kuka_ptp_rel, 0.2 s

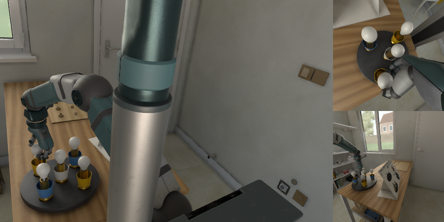R joints -17 49 71 61 170, 674 180 154, 53 27 -80, -72 -36 -59, 38, tips 6 18 124, 22 73 125, 4 70 124. Torso joints 614. Base. Camera -235 280 796, 71 -55 -44, -55 -82 14

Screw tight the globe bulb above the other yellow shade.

GRIP(53.0)
SET_thumb({thumb_x 2.1, thumb_y -8.7, thumb_z 0.0})
SET_index({index_x -0.1, index_y 10.1, index_z 0.1})
SET_middle({middle_x 0.0, middle_y 9.5, middle_z -0.1})
